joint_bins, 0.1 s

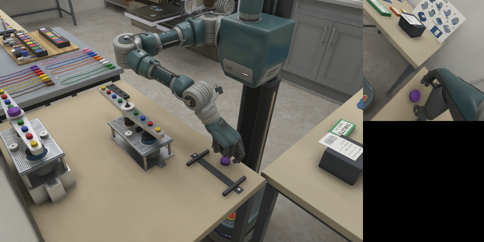R joints 87 16 -100 115 87 -45 -6, 315 170 844, -1 0 -100, -25 97 0, 55, tips 15 12 124, 24 82 126, 7 82 125, -10 40 66, -21 39 59. Torso joints 613. Base. Camera 834 558 1458, -52 -61 -60, -76 65 -1

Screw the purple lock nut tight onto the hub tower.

127 128 126 128 126 130 128 145 128 129 128 128 127 128 128 127 128 128 128 128 128 128 128 129 128 128 128
